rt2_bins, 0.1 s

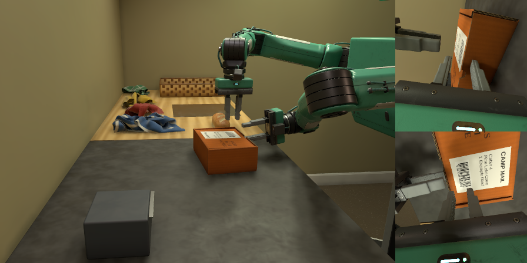R 602 -48 129, 1 0 -100, 100 3 1, 21. L 559 -28 80, 99 3 -14, -14 0 -99, 35. Base. Camera 885 963 382, -16 -95 -28, -99 16 0

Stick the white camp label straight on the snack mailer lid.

0 129 111 135 128 127 128 170 122 136 134 128 134 128 167 128 128 128
